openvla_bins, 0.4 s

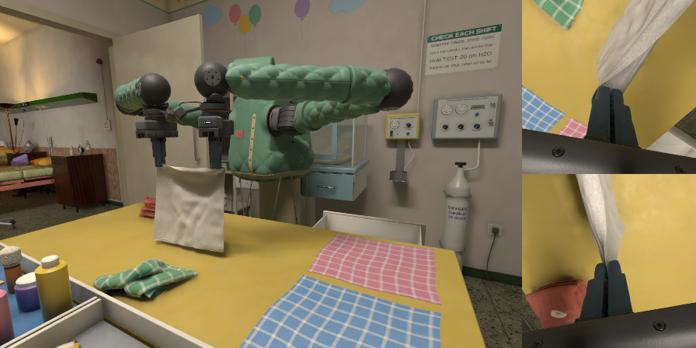R -297 -33 778, 2 99 16, -50 15 -85, 2. L -113 -21 673, 2 99 15, 12 -16 98, 2. Base. Camera 1143, -2 -99 -16

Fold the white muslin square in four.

143 148 156 128 128 128 0 143 148 156 128 128 128 0 128 128 128
